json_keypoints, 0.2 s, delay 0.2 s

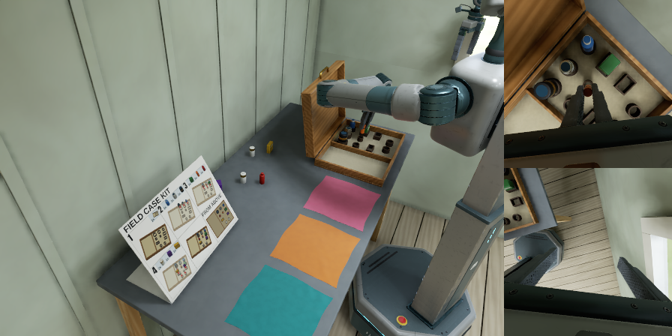R 404 -565 401, 0 0 -100, 0 -100 0, 128. L 540 -89 97, 20 -5 -98, -26 -97 0, 17. Base. Camera -423 1299 1045, 64 -47 -61, -59 -81 0
{"right": {"points": [404.1, -565.6, 521.2, 403.9, -491.3, 401.3, 403.9, -639.3, 401.0]}, "left": {"points": [516.3, -83.3, 214.8, 535.6, -107.0, 97.2, 545.0, -71.4, 97.4]}, "base": [0.0, 0.0, 0.000]}

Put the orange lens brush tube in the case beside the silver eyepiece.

{"right": {"points": [403.9, -565.3, 521.2, 403.9, -491.2, 401.3, 403.8, -639.2, 401.2]}, "left": {"points": [517.7, -81.7, 208.6, 537.6, -103.0, 91.1, 545.7, -72.1, 91.3]}, "base": [-0.1, 0.0, 0.000]}
